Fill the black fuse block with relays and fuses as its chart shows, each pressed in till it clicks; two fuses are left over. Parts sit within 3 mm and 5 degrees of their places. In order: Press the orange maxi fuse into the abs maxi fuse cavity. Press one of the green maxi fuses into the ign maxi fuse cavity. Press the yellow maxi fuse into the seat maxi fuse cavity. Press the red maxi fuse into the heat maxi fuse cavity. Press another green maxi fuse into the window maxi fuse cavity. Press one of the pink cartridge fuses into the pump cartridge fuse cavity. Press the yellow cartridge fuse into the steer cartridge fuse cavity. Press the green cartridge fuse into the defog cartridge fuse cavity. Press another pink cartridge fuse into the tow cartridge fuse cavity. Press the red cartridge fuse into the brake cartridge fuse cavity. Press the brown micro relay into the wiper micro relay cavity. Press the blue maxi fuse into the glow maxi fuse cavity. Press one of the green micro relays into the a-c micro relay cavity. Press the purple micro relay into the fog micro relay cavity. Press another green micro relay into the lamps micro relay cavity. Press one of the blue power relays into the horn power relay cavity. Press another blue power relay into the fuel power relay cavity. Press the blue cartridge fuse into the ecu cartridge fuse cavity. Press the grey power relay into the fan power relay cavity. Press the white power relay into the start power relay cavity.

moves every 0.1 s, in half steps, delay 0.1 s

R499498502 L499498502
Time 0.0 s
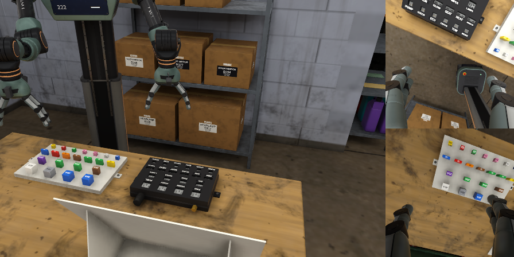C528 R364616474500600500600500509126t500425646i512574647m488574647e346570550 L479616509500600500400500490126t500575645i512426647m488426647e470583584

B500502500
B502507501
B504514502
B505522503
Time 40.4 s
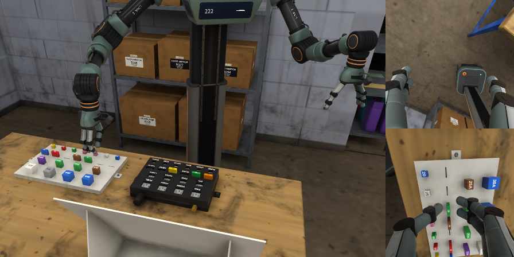C528 R410647487498600493475492404023t500479645i512519646m488519647e413566568 L644615517500600500403500475126t500575645i512426647m488426647e624583589

R399496531498500501500
R397498531
R399502531
R408514526
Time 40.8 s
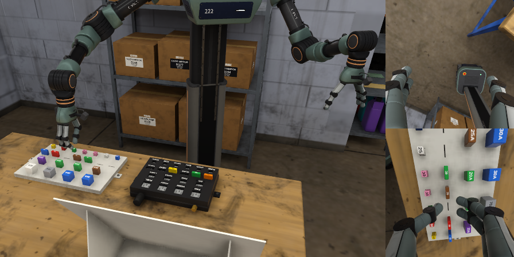C528 R388647493498600492475492404023t500479645i512519646m488519647e407557569 L644615517500600500403500475126t500575645i512426647m488426647e624583589

R423524521
R455532516
R478530511
R495518506
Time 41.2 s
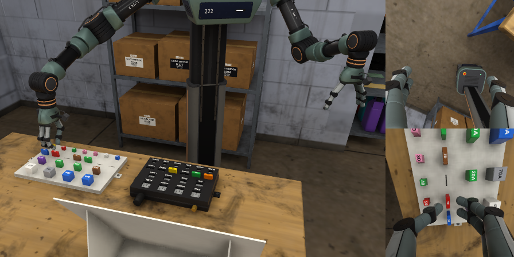C528 R371652498498600492475492404023t500479645i512519646m488519647e410560564 L644615517500600500403500475126t500575645i512426647m488426647e624583589

hold
hold
R501496502
R501496502
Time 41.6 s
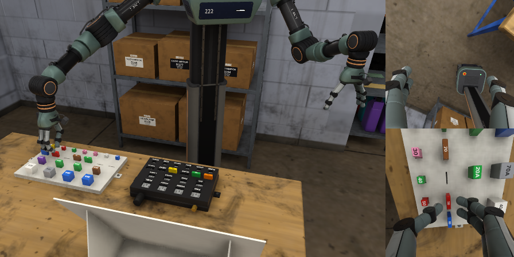C528 R370655498498600492475492404023t500479645i512519646m488519647e412561562 L644615517500600500403500475126t500575645i512426647m488426647e624583589

hold
hold
R501512504t500505500i500495500m500495500
R501526504
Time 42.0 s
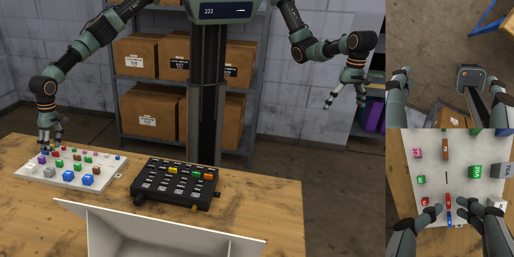C528 R370655498498600492475492404022t500480645i512519646m488519647e412561562 L644615517500600500403500475126t500575645i512426647m488426647e624583589

R503524503i500495500m500495500
R503510503t500505500i500495500m500495500
R503502503i500495500m500495500
Rt500505500i500495500m500495500
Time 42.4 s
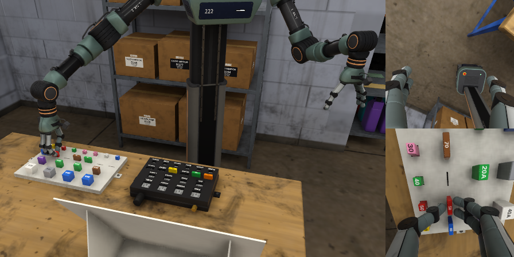C528 R370660498498600492475492404010t500486645i512513647m488513647e415564558 L644615516500600500403500475126t500575645i512426647m488426647e624583589

Rt500505500i500495500m500495500
Rt500502499i500498499m500498499
Rt500506497i500495498m500495498
R501496502t500511495i500492496m500491496
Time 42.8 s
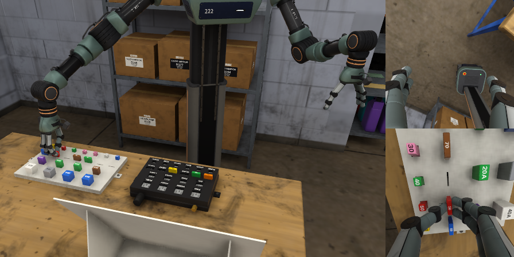C528 R371660498498600492475492404006t500487646i512511647m488511647e415564559 L644615517500600500403500475126t500575645i512426647m488426647e624583589

R501490502t500513494i500491496m500491496
R501482502t500513494i500490496m500490496
R501474504
R501468504
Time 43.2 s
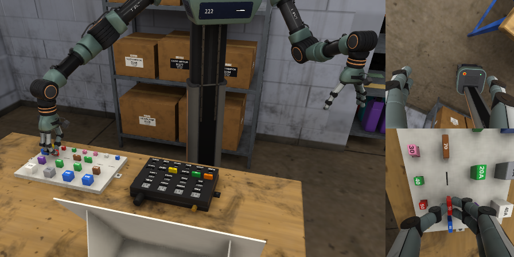C528 R370657498498600492475492404004t500489645i512510646m488510647e414563560 L644615517500600500403500475126t500575645i512426647m488426647e624583589

R501478504
hold
hold
hold
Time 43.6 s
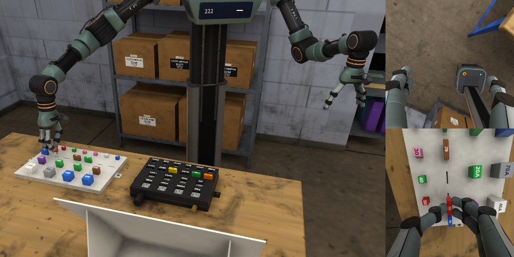C528 R370654498498600492475492404004t500489645i512510646m488510647e411561563 L644615517500600500403500475126t500575645i512426647m488426647e624583589

R510478499
R524458497
R552450491
R582456481
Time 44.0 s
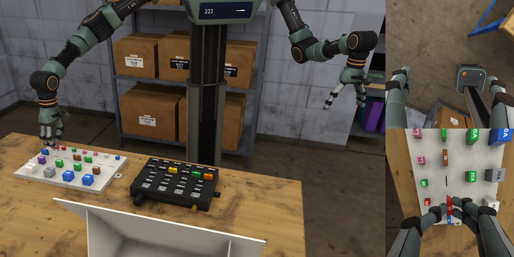C528 R374649497497600492475492404004t500489645i512510646m488510647e408558566 L644615516500600500403500475126t500575645i512426647m488426647e624583589

R601472476
R605488475
R607496474
R606496472500502500500
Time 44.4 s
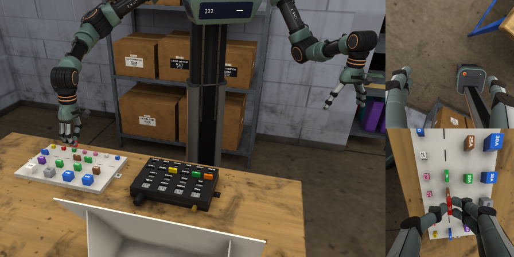C528 R395644492497600492475492404004t500489645i512510646m488510647e406556570 L644615517500600500403500475126t500575645i512426647m488426647e624583589

R605498475
R605498475
R607498474
R607496474
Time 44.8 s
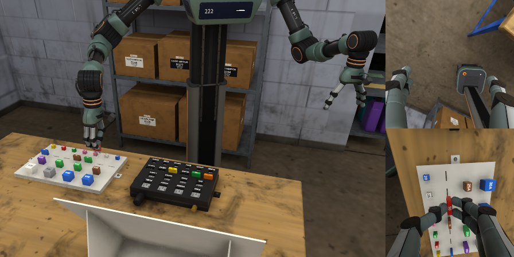C528 R419644485497600492474492404004t500489645i512510646m488510647e414567568 L644615517500600500403500475126t500575645i512426647m488426647e624583589

R605498475502500499500
R609498473
R606498472
R603498475500502500500
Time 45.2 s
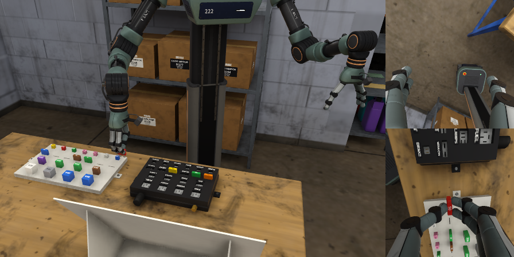C528 R442644479497600493474493404004t500489645i512510646m488510647e430580563 L644615517500600500403500475126t500575645i512426647m488426647e624583589

R607498474
R601500476
R597508477
R583516479
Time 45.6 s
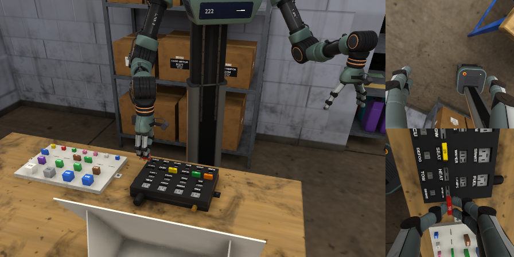C528 R465645473497600493473493404004t500489645i512510646m488510647e450587556 L644615517500600500403500475126t500575645i512426647m488426647e624583589

R552522486
R525524494
R507516502
hold
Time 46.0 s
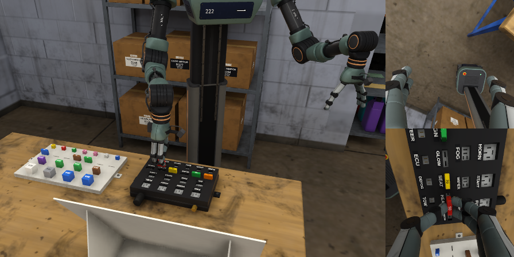C528 R475650470497600494473493404004t500489645i512510646m488510647e463589553 L644616517500600500403500475126t500575645i512426647m488426647e624583589

hold
hold
R501504502
R501510502
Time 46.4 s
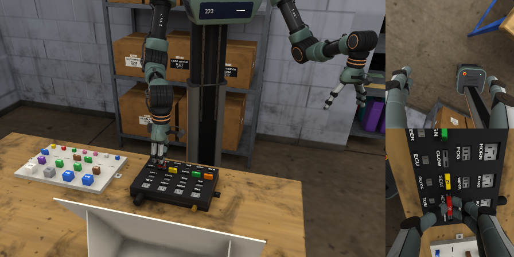C528 R475650470497600493473493404004t500489645i512510646m488510647e463589553 L644615517500600500403500475126t500575645i512426647m488426647e624583589

R499510502
R498506501
R499506502
R499508502
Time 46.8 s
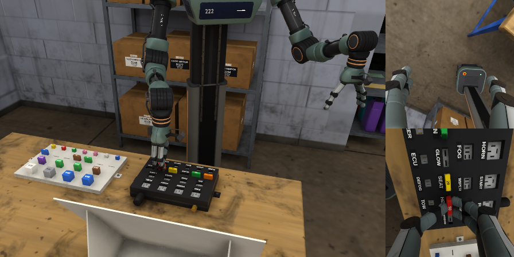C528 R475653470497600493473493404004t500489645i512510646m488510647e463589553 L644615517500600500403500475126t500575645i512426647m488426647e624583589

R499506502
hold
hold
R499512502t500518491i500485493m500485493
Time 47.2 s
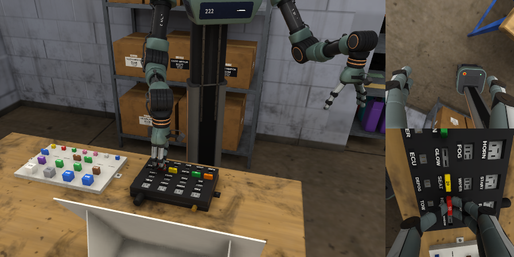C528 R475653470497600493473493404004t500489645i512510646m488510646e463589553 L644615517500600500403500475126t500575645i512426647m488426647e624583589

R499522504t500521489i500482492m500482492
R498526507
R498526507m500482492
R498524507
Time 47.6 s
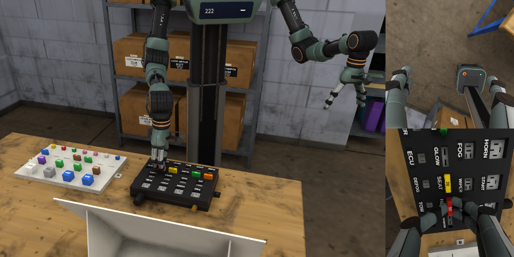C528 R475656470497600492473492404003t500490644i512510646m488510646e464589553 L644615517500600500403500475126t500575645i512426647m488426647e624583589

hold
hold
R499508504t500511495i500491496m500491496
R499498502t500501500i500499500m500499500
R499496502t500499500i500501500m500501500
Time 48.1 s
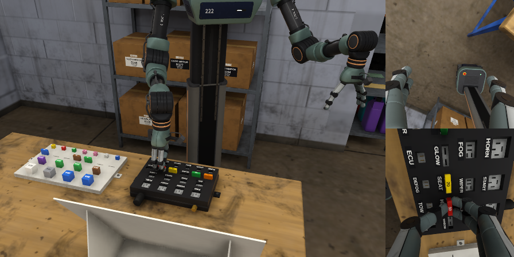C528 R475656470497600493473492404004t500490644i512510646m488510646e464589553 L644616517500600500403500475126t500575645i512426647m488426647e624583589

R497492503t500498500i500502500m500502500
R490476507t500497500i500504500m500504500
R474462510t500493500i500508500m500508500
R443462517
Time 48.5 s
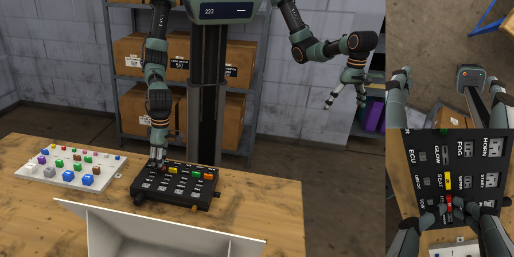C528 R473652471497600493473493404011t500486645i512513647m488514647e463589553 L644615517500600500403500475126t500575645i512426647m488426647e624583589

R413470524
R398482529500498500500t500498500
R396492529
R394496530
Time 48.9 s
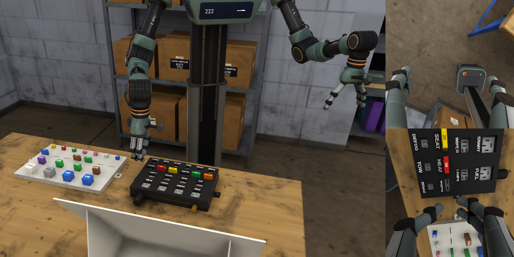C528 R454647476497600493474492404022t500480645i512519647m488520647e447587558 L644615517500600500403500475126t500575645i512426647m488426647e624583589

R394498530
R395498532
R395498532498498499500
R393500532
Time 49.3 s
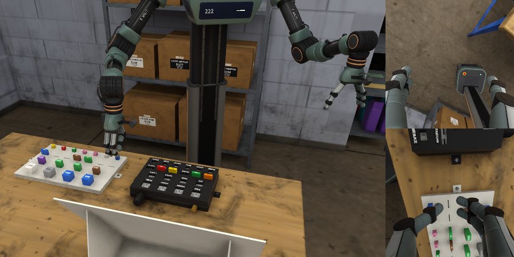C528 R432647482497600493474492404023t500480645i512519647m488520647e428578564 L644615517500600500403500475126t500575645i512426647m488426647e624583589

R395502532
R408512526
R421524522
R451530517
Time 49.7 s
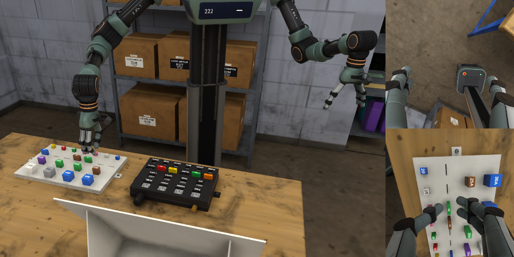C528 R410649488498600492474492404023t500480645i512519647m488520647e414568568 L644615517500600500403500475126t500575645i512426647m488426647e624583589

R478528509
R493516504
hold
R501498504
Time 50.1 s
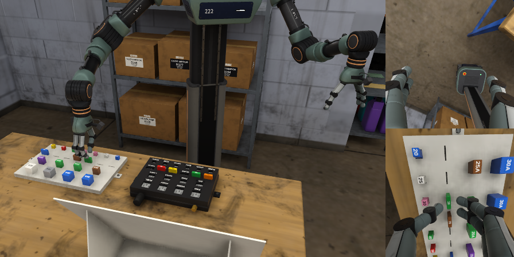C528 R404655489498600492474492404023t500480645i512519647m488520647e415568568 L644615516500600500403500475126t500575645i512426647m488426647e624583589

hold
R502500501t500503500i500496500m500495500
R502514501t500504500i500495500
R501526502t500504500i500495500m500495500
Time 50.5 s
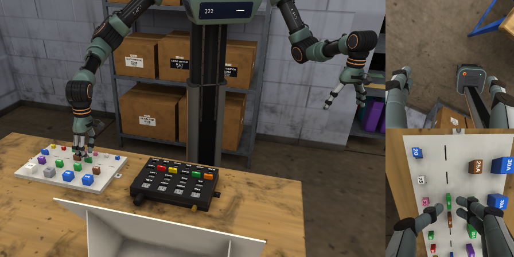C528 R405655489498600492475492404019t500481645i512518647m488518647e415568568 L644615517500600500403500475126t500575645i512426647m488426647e624583589

R501522504t500504501i500495500m500495500
R501510502t500504501i500495500m500495500
R501502502t500505500i500495500m500494500
Rt500506500i500495500m500494500
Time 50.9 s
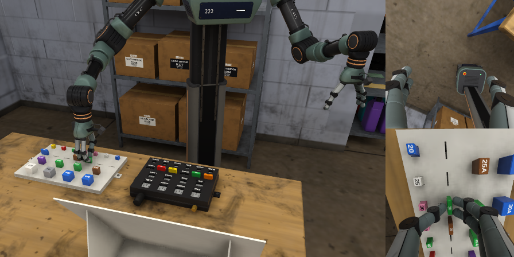C528 R405660489498600492474492404008t500486646i512512647m488512647e418571567 L644615517500600500403500475126t500575645i512426647m488426647e624583589

Rt500501500i500497500m500499500
Rt500505497i500496498m500496498
Rt500510495i500493496m500492496
R501498502t500514493i500490495m500490495
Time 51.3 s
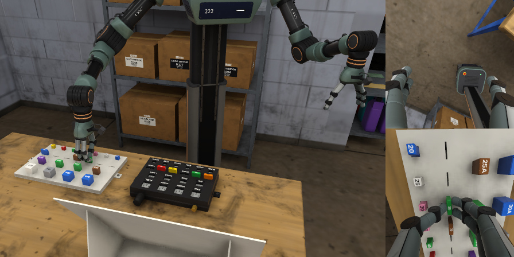C528 R405660489498600492474492404005t500488646i512510647m488510647e418571567 L644615517500600500403500475126t500575645i512426647m488426647e624583589

R501490502
R501482502
R501474502
R501470502
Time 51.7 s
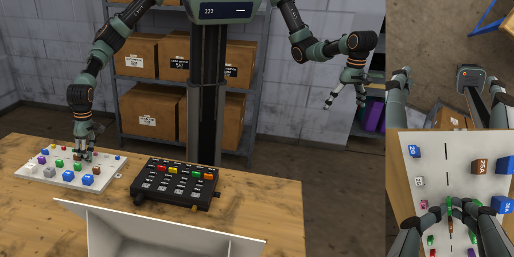C528 R405658489498600492474492404004t500489645i512510646m488510646e417570567 L644615517500600500403500475126t500575645i512426647m488426647e624583589

R501478504
R501490504
hold
hold
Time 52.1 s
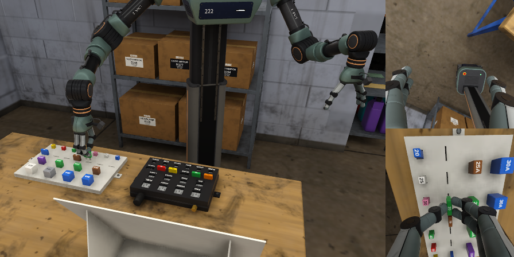C528 R405654489498600492474492404004t500489645i512510646m488510646e415568568 L644615517500600500403500475126t500575645i512426647m488426647e624583589

R510478499
R525458494
R555452488
R584458481
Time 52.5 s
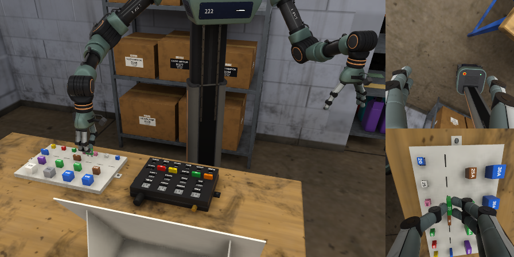C528 R409649488498600492474492404004t500489645i512510646m488510646e413566569 L644615517500600500403500475126t500575645i512426647m488426647e624583589

R601474474502500499500
R606488472
R610496471
R609498473
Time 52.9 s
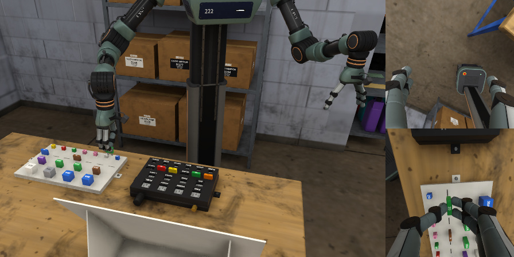C528 R430644482498600493474492404004t500489645i512510646m488510646e421574566 L644615517500600500403500475126t500575645i512426647m488426647e624583589

R609498473502500499500
R605500475
R597506475
R585514478
